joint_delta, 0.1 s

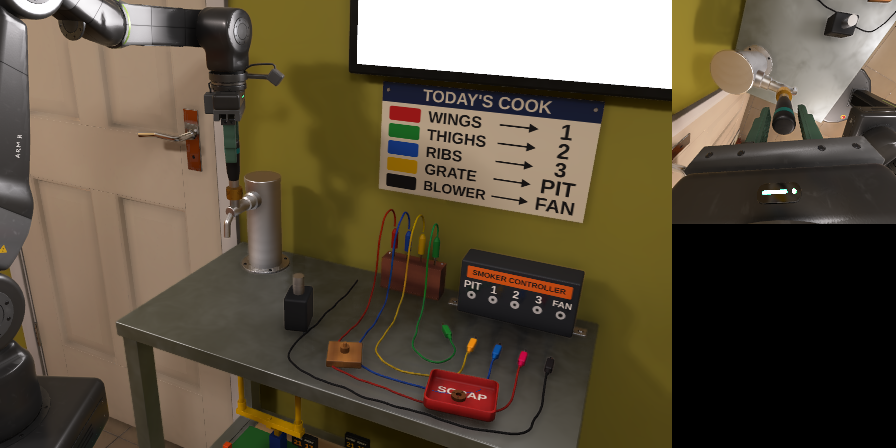R joints 26 28 67 0 84 59, 493 -283 279, 0 0 -100, -100 -9 0, 39. Torso joints 385. Camera -612 -515 596, 92 3 -38, 4 -100 1

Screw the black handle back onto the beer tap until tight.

R500499502501498220500
